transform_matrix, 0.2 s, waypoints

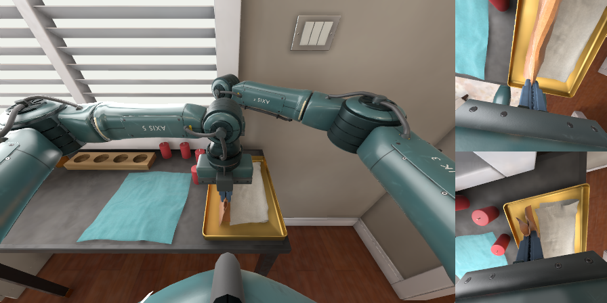R 536 3 111, 0 0 -100, 0 -100 0, 2. L 347 4 112, 1 -1 -100, -1 -100 1, 2. Base. Head 0 38. Camera 116 0 435, 79 0 -62, 0 -100 0
right matrix: 1.000 -0.004 0.002 0.536 -0.004 -1.000 -0.002 0.003 0.002 0.002 -1.000 0.111; gripper: 0.002
left matrix: 1.000 -0.006 0.007 0.347 -0.006 -1.000 -0.011 0.004 0.007 0.011 -1.000 0.112; gripper: 0.002
base: 0.000 0.000 0.000
head: 0.000 0.664

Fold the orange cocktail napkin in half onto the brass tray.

right matrix: 1.000 -0.003 0.004 0.537 -0.003 -1.000 -0.002 0.000 0.004 0.002 -1.000 0.122; gripper: 0.000
left matrix: 1.000 -0.006 0.007 0.347 -0.006 -1.000 -0.011 0.001 0.007 0.011 -1.000 0.122; gripper: 0.000
head: -0.003 0.665
